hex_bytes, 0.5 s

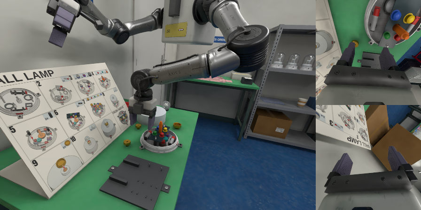R -307 -23 507, -2 76 -65, 63 -50 -60, 94. L -44 281 523, -1 100 0, 94 0 -34, 65. Base. Camera 380, 2 36 93, 100 -7 0

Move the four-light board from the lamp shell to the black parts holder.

800800800800800800000A64AC275D8008008004EB800800800
